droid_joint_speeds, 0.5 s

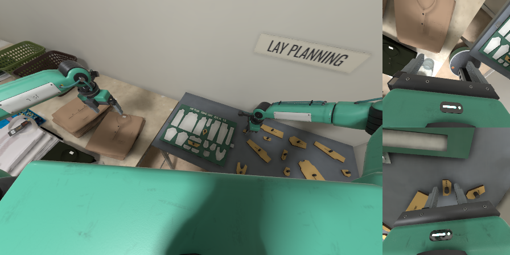R joints 80 47 -122 90 81 -50 -36, 560 -330 22, 1 0 -100, 99 -10 1, 41. L joints 68 77 -75 113 -97 85 -144, 486 438 250, 0 0 -100, 0 -100 0, 110. Torso joints 819. Base. Camera 123 5 744, 51 4 -86, 7 -100 0

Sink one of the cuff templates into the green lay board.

[0.00, 0.00, 0.00, 0.00, 0.00, 0.00, 0.00, 0.99, 0.00, 0.00, 0.00, 0.00, 0.00, 0.00, 0.00, 0.00, 0.000, 0.000, 0.000, 0.000]
